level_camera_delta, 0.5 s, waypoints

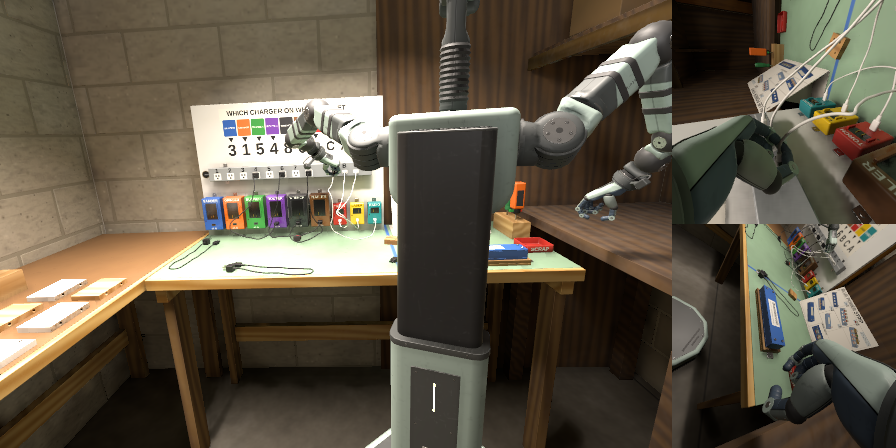R 732 273 945, 0 100 0, -68 0 74, 14, tips 14 21 90, 14 58 91, 5 37 62, -9 33 55. L -20 172 1497, 3 79 61, -100 0 5, 0, tips 15 -34 89, 17 -41 91, 6 -38 52, -9 -36 46. Base. Camera 447, -1 25 97, 100 5 0

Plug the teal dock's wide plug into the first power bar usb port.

R500500500500500500501t500499500i500499500m500500500r500500500 L500500500500500500507t499509502i498488500m499501509r500502508
